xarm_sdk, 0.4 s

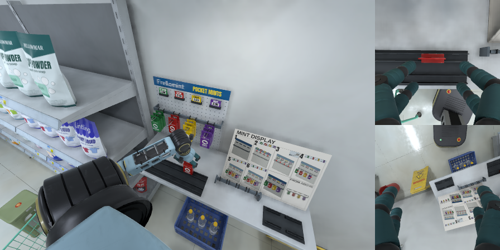R 374 -169 593, 0 0 -100, 0 100 0, 112, tips 19 -66 131, 19 66 131, -19 66 131, -19 -66 131. L 415 361 171, 30 10 -95, 34 -94 0, 62, tips 19 39 132, 19 -39 131, -19 -38 131, -19 39 131. Base. Head 45 40. Camera 112 61 762, 54 54 -64, 71 -71 0
right.set_servo_cartesian([374.2, -169.1, 592.6, 179.9, 0.0, 179.9])
right.set_gripper_position(850)
right.move_thumb(18.6, -65.9, 131.1)
right.move_index(18.6, 65.7, 131.2)
right.move_middle(-18.6, 65.7, 131.2)
right.move_ring(-18.6, -65.7, 131.2)
left.set_servo_cartesian([414.7, 361.0, 170.5, 179.7, -18.2, 20.1])
left.set_gripper_position(471)
left.move_thumb(18.5, 39.1, 131.6)
left.move_index(18.6, -38.9, 131.0)
left.move_middle(-18.6, -38.2, 131.1)
left.move_ring(-18.6, 38.6, 131.0)
base.move(0.0, 0.0, 0.0)
head.move(45.0, 39.9)

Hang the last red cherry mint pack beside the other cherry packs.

right.set_servo_cartesian([374.5, -169.3, 592.4, 179.9, 0.0, 179.9])
right.move_thumb(18.6, -65.8, 131.2)
left.set_servo_cartesian([397.9, 366.9, 141.4, 180.0, -18.0, 20.1])
left.set_gripper_position(472)
left.move_thumb(18.5, 39.5, 131.6)
left.move_index(18.6, -38.9, 130.6)
left.move_middle(-18.6, -38.6, 131.1)
left.move_ring(-18.6, 38.9, 131.0)
head.move(44.9, 40.0)
